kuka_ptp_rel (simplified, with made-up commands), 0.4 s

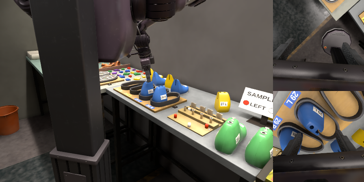R joints 103 27 -120 116 -72 -11 -101, 426 -135 139, 19 -16 -97, 97 15 17, 77. L joints 143 51 -142 98 -80 29 124, 481 359 329, 0 0 -100, 0 -100 0, 110. Torso joints 869. Base. Camera -569 -302 430, 91 22 -35, 23 -97 0

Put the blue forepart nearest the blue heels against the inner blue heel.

R: PTP_REL {A1 -0.14, A2 9.55, A3 2.51, A4 -5.49, A5 0.06, A6 4.57, A7 23.35}
R: GRIP(83.1)
L: PTP_REL {A1 -0.07, A2 0.14, A3 -0.06, A4 0.09, A5 0.13, A6 -0.15, A7 0.03}
SET_torso({t1 1.3})
